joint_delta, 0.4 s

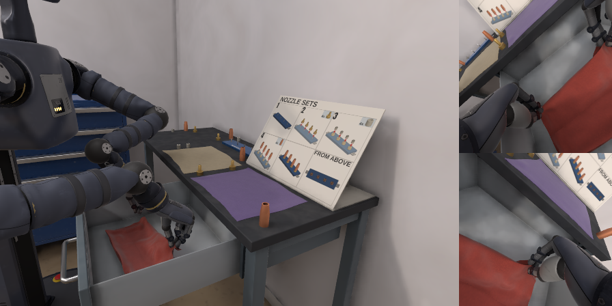R joints 28 60 -53 117 39 -56 33, 454 -231 718, -7 -3 -100, 92 38 -8, 0, tips 15 37 126, 23 53 126, 8 50 127, -10 43 56, -22 42 51. L joints 64 1 -109 113 37 -108 138, 325 -48 717, -7 -3 -100, -92 -37 7, 0, tips 15 -43 124, 24 -50 126, 6 -49 125, -10 -43 56, -22 -42 51. Torso joints 614. Base. Camera 496 -831 1147, 15 94 -30, 99 -14 3

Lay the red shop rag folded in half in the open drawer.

R507502502503513489496500t502521493i498492497m497489495r500500500l500500500 L504503510505508497495500t500498499i500501499m500499500r500501503l501501503 B500500500
